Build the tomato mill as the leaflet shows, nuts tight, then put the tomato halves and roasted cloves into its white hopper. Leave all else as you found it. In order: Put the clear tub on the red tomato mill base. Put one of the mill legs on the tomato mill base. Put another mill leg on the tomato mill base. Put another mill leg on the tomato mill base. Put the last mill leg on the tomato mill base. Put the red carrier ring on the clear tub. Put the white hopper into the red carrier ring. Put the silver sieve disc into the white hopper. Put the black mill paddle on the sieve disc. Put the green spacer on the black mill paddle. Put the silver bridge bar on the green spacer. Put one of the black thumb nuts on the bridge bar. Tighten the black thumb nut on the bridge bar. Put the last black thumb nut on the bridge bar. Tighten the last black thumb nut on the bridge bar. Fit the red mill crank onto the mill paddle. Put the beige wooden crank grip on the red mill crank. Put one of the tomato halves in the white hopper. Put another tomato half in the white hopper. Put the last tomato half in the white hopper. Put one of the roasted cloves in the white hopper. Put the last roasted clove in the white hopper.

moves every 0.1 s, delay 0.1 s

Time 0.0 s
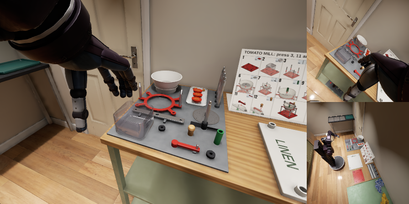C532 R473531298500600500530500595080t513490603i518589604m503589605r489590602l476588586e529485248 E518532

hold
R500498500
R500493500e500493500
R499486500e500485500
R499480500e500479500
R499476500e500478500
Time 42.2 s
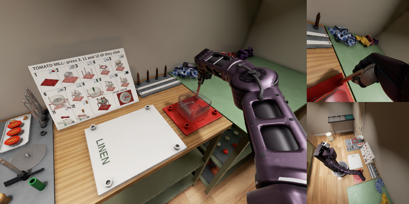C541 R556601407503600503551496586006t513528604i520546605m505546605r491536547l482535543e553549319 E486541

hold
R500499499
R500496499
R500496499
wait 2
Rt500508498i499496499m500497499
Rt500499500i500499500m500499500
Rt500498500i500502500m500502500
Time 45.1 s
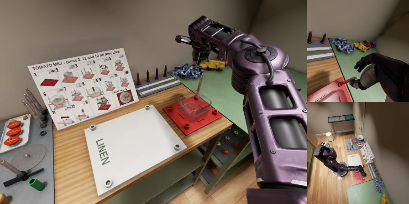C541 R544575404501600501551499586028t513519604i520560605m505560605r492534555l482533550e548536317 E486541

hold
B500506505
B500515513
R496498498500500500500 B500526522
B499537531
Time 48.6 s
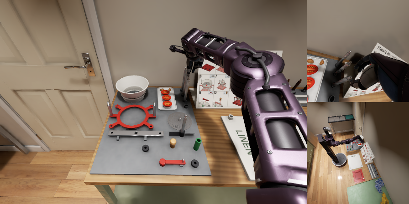C541 R539584403500600500552500585028t513519604i520560605m505560605r492534555l482533550e549539318 E486541

hold
R499510498
R499522497
R499531498
R499533499
R498529499
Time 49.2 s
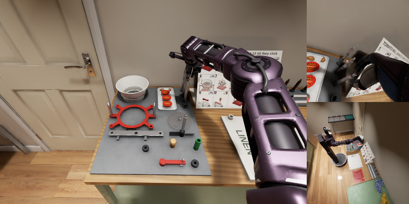C541 R539594403500600500552500585028t513519604i520560605m505560605r492534555l482533550e550545319 E486541

R499521498
R499511498e499502500
R500504498e499499500
R499500499
hold
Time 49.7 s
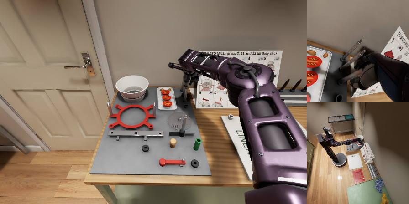C541 R538602403500600500552500585028t513519604i520560605m505560605r492534555l482533550e550547319 E486541

hold
Rt500505500i500497500m500496500
hold
Rt500505500i500496500m500496500
Rt500504500i500496500m500496500
Rt500504500m500496500
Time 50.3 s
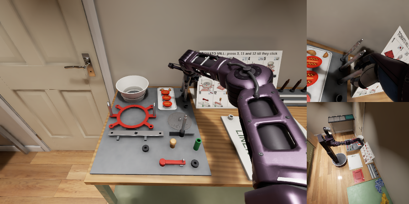C541 R538602403500600500552500585020t513524604i520557605m505556605r492534555l482533550e550547319 E486541

Rt500504500i500496500m500496500
Rt500504500i500496500m500495500
Rt500504500m500495500
Rt500504500i500496500m500495500
Rt499500500i500496500m500499500
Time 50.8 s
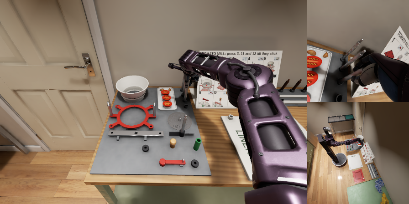C541 R538602403500600500552500585010t513528605i520552605m505550605r492534555l482533550e550547319 E486541

Rm500501500
Rt500507498i499499500m500497499
R499498499t501513496i499498499m500494498r500500498l500500498
R499490499t502514496
R499480499i499496498m499493497r500500498l501500498
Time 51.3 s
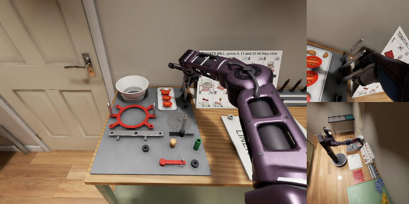C541 R538602403500600500552500585007t513530605i520550605m506549606r492534554l482533549e550547319 E486541

R499471498t501511497i499495498r500500498l501500498
R500464498r500500498
R503458497i499494498r500500498l500500498
R507454497t500512496r500500498l500500498
R514454495500502500500t501513495i499493498m500493497r500500498
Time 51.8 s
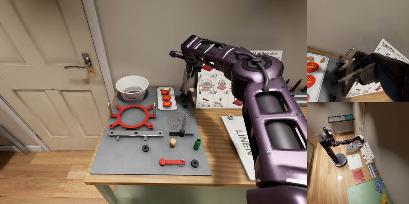C541 R540584403500600500552500585006t513531605i520551605m505548605r492534551l483533546e551538317 E486541

R521458493500503500500t501515494i498492497m500492496r500500498l500501498
R528469491500504500500r500500498e513484491
R534479490500505499500r500501498
R531489490500504499500t500514495l500501499
R523496492500503500500
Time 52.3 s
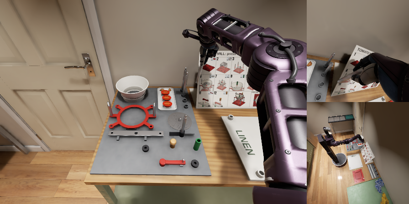C541 R552569400500600500557500582005t513531604i520551605m505548605r492534549l482534544e556532314 E486541

R512499496
Rr500501499l500501499
hold
R498499498
hold
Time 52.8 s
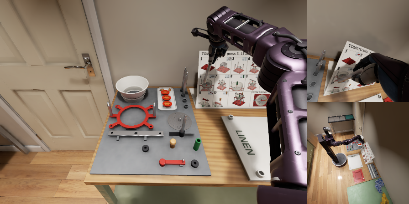C541 R558568398500600500559500581005t513531604i520550605m505548605r492536547l482535542e560532313 E486541

hold
hold
B500495494
B500485482
B499474470
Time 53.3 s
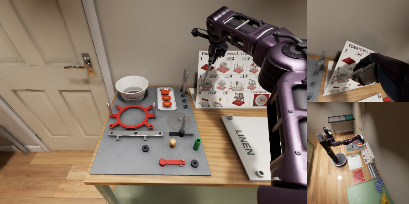C541 R558568398500600500559500581005t513531604i520550605m505548605r492536547l482535542e563532312 E486541

B498464458
B498456448
B497451441
B496447436
B496443432
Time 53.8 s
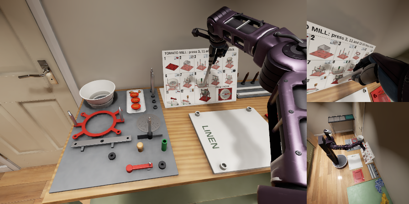C541 R558568398500600500559500581005t513531604i520550605m505548605r492536547l482535542e566532311 E486541

Rt499514495 B496443432
B496444434
B497449439
B498455446
R497498498 B498463456
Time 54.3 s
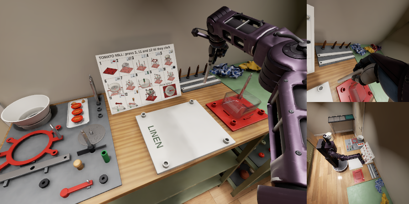C541 R558568398500600500559500581005t513531604i520550605m505548605r492536547l482535542e559532312 E486541

B499472466
B499482478
hold
hold
hold
